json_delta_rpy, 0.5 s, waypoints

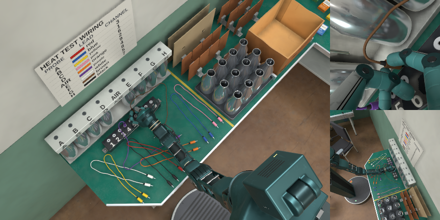R 697 -120 70, 89 -6 -46, -45 6 -89, 23, tips 0 30 106, 10 6 143, -15 8 141. Base. Camera 190 252 1505, 24 -30 -92, -77 -64 1

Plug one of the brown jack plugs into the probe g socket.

{"arm": {"position": {"x": -8.3, "y": 0.6, "z": 3.1}, "grip": 0.05, "thumb": {"thumb_x": 0.0, "thumb_y": -0.1, "thumb_z": 0.1}, "index": {"index_x": -4.2, "index_y": -3.0, "index_z": -2.8}, "middle": {"middle_x": 4.5, "middle_y": -1.9, "middle_z": -2.5}}, "base": {"forward": 0.1, "left": 0.0, "turn_left": 0.0}}
